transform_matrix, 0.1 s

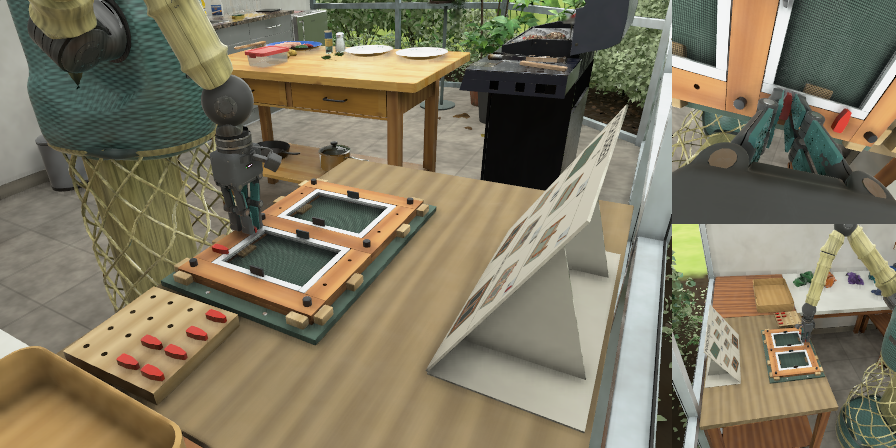R 576 -306 54, -1 0 -100, -3 -100 0, 13. Base. Camera 1162 -937 493, -46 75 -48, 87 49 -5
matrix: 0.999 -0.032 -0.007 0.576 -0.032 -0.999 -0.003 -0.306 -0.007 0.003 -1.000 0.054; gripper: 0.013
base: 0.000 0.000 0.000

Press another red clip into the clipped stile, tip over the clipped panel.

matrix: 0.999 -0.032 -0.007 0.576 -0.032 -0.999 -0.003 -0.306 -0.006 0.003 -1.000 0.053; gripper: 0.000
